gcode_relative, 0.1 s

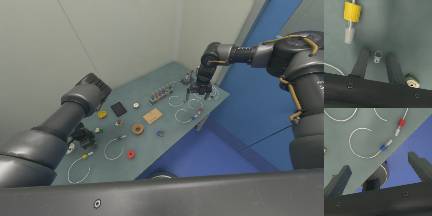R 579 -250 198, 0 0 -100, 0 -100 0, 110. L 387 429 12, 0 0 -100, 86 52 0, 34. Base. Camera 123 -5 715, 60 -3 -80, -5 -100 0

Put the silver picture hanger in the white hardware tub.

T2 G91 G1 X-0.1 Y0.4 Z0.2 A0.0 B0.0 C-0.2 S0.0
